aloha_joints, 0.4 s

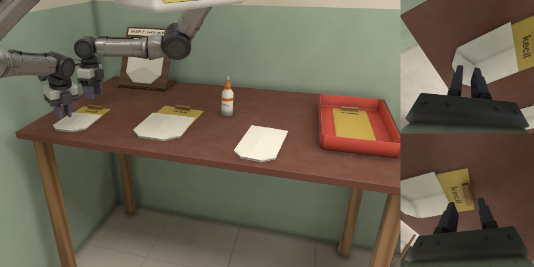R joints 31 -3 -50 68 21 -92 16, 480 42 66, -1 0 -100, 51 -86 0, 42. L joints 35 43 -79 106 32 -69 66, 399 199 56, 21 -1 -98, -3 -100 0, 20. Torso joints 512. Base. Camera -744 636 516, 66 -62 -43, -69 -73 0
[0.603, 0.757, -1.371, 1.846, 0.565, -1.212, 1.160, 0.21, 0.542, -0.060, -0.869, 1.182, 0.370, -1.600, 0.285, 0.45, 0.512, 0.000, 0.000, 0.000]

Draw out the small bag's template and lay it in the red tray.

[0.604, 0.757, -1.371, 1.846, 0.567, -1.211, 1.158, 0.21, 0.541, -0.063, -0.870, 1.170, 0.368, -1.583, 0.282, 0.45, 0.512, 0.000, 0.000, 0.000]
